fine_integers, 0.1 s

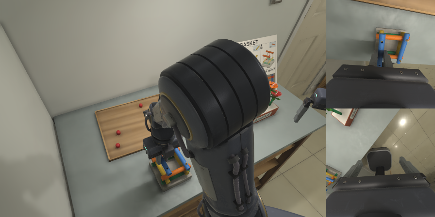R 442 -58 1049, 0 0 -100, 0 -100 0, 110. L 219 403 940, 0 0 -100, 69 -73 0, 15. Base. Camera -128 320 1557, 67 17 -72, 28 -96 4
44168,-5821,104896,31404,1,-34,11000,21918,40334,94016,29149,11592,-24,1517,0,0,0

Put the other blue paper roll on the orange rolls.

44139,-5835,104906,31411,1,-16,11000,21994,40356,93739,29274,11642,-60,1146,1,2,1
